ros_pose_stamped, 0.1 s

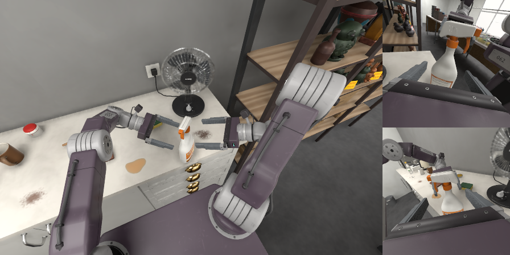R 351 -227 221, 57 75 -34, 80 -61 0, 110. L 430 -129 157, -50 -79 -34, -85 53 0, 110. Camera 11 -32 757, 56 -24 -79, -40 -92 0
right_pose: {position: {x: 0.3510, y: -0.2270, z: 0.2212}, orientation: {x: -0.733, y: -0.365, z: -0.516, w: 0.254}}
right_gripper: {position: 0.1100}
left_pose: {position: {x: 0.4297, y: -0.1291, z: 0.1573}, orientation: {x: 0.396, y: -0.718, z: 0.276, w: 0.501}}
left_gripper: {position: 0.1100}

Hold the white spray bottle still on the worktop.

right_pose: {position: {x: 0.3509, y: -0.2264, z: 0.2212}, orientation: {x: -0.733, y: -0.365, z: -0.516, w: 0.254}}
left_pose: {position: {x: 0.4298, y: -0.1291, z: 0.1571}, orientation: {x: 0.396, y: -0.718, z: 0.276, w: 0.502}}
